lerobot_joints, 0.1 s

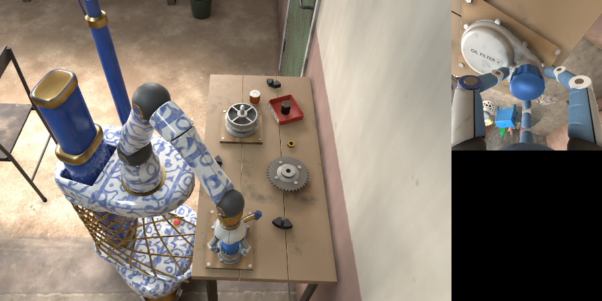R joints 17 19 -7 111 3 50 51, 443 -160 81, 0 0 -100, 25 -97 0, 67, tips 0 -41 146, 36 21 147, -36 21 147. Torso joints 462. Base. Camera 590 -625 1202, -20 57 -80, 95 32 0
{"j1.pos": 16.5, "j2.pos": 18.6, "j3.pos": -7.1, "j4.pos": 111.2, "j5.pos": 2.8, "j6.pos": 50.2, "j7.pos": 50.6, "grip.pos": 47, "thumb_x.pos": 0.0, "thumb_y.pos": -41.2, "thumb_z.pos": 146.3, "index_x.pos": 35.7, "index_y.pos": 20.7, "index_z.pos": 146.9, "middle_x.pos": -35.9, "middle_y.pos": 20.6, "middle_z.pos": 146.9, "t1.pos": 462.1, "forward.pos": 0.0, "left.pos": 0.0, "turn_left.pos": 0.0}

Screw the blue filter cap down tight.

{"j1.pos": 21.0, "j2.pos": 18.3, "j3.pos": -2.1, "j4.pos": 111.3, "j5.pos": 0.9, "j6.pos": 50.2, "j7.pos": 23.6, "grip.pos": 47, "thumb_x.pos": 0.0, "thumb_y.pos": -41.5, "thumb_z.pos": 146.3, "index_x.pos": 35.6, "index_y.pos": 20.7, "index_z.pos": 147.0, "middle_x.pos": -35.8, "middle_y.pos": 20.5, "middle_z.pos": 147.0, "t1.pos": 462.1, "forward.pos": -0.1, "left.pos": -0.2, "turn_left.pos": 0.0}
